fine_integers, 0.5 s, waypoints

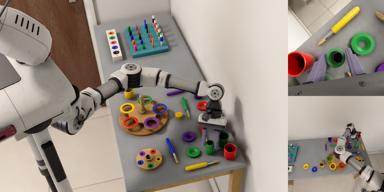R 725 -228 54, -41 -33 -85, -62 78 -1, 40. Base. Camera -9 -1046 1334, 36 65 -67, 83 -55 -10
72515,-22845,5431,8544,-24606,2548,3953,0,0,0

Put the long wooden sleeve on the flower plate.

72376,-22454,7433,8537,-24605,2545,2486,-7,7,0
